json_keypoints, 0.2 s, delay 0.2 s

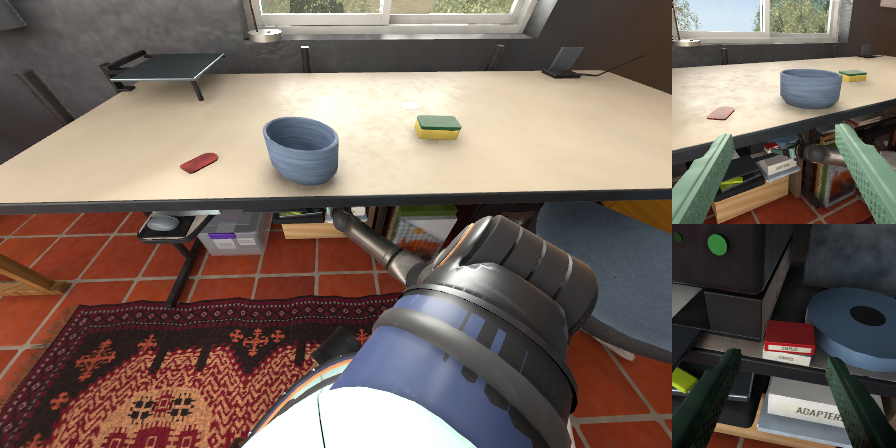R 548 -531 58, 73 -57 -36, -62 -79 0, 67. L 380 105 468, 25 -97 -7, -96 -25 12, 80. Camera 93 -57 636, 45 -48 -75, -73 -68 0
{"right": {"points": [459.8, -461.9, 101.5, 574.7, -496.4, 57.8, 521.1, -564.9, 57.8]}, "left": {"points": [350.9, 220.6, 475.9, 332.4, 91.9, 473.4, 428.4, 117.2, 461.6]}}

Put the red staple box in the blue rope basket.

{"right": {"points": [471.4, -472.8, 96.1, 586.2, -507.5, 52.4, 532.4, -576.0, 52.3]}}
